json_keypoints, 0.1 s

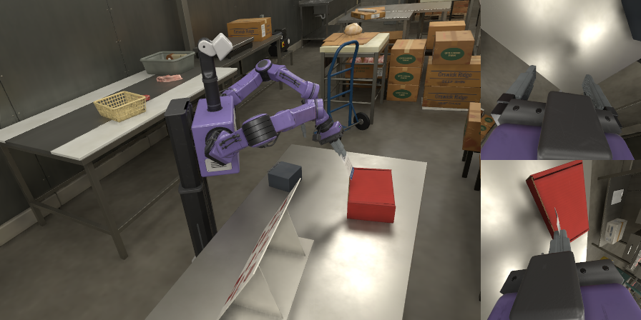R 544 -237 211, 47 -19 -86, 78 -38 51, 0. L 504 80 162, 10 0 -99, -99 -4 -10, 94. Base. Camera 199 -1401 883, -4 87 -49, 99 -2 -12
{"right": {"points": [487.8, -213.5, 314.2, 536.1, -232.9, 205.6, 551.7, -240.6, 215.8]}, "left": {"points": [491.3, 79.3, 281.5, 447.1, 77.3, 156.2, 560.3, 81.8, 168.0]}, "base": [0.0, 0.0, 0.000]}

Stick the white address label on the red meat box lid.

{"right": {"points": [536.9, -253.8, 292.1, 596.3, -275.5, 189.7, 611.2, -281.6, 201.6]}, "left": {"points": [491.3, 79.3, 281.6, 446.9, 77.3, 156.4, 560.2, 81.8, 168.1]}, "base": [0.1, 0.0, 0.000]}
